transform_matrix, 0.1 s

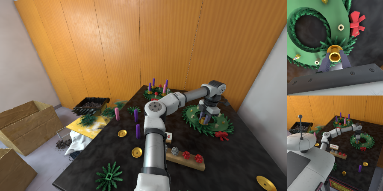R 825 -170 59, 0 0 -100, -90 -44 0, 30. Base. Head 19 28. Camera 257 30 487, 83 29 -47, 33 -94 0
matrix: 0.443 -0.897 0.003 0.825 -0.897 -0.443 -0.002 -0.170 0.003 -0.002 -1.000 0.059; gripper: 0.030
base: 0.000 0.000 0.000
head: 0.336 0.490

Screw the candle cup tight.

matrix: 0.419 -0.908 0.003 0.803 -0.908 -0.419 -0.002 -0.154 0.003 -0.002 -1.000 0.062; gripper: 0.001
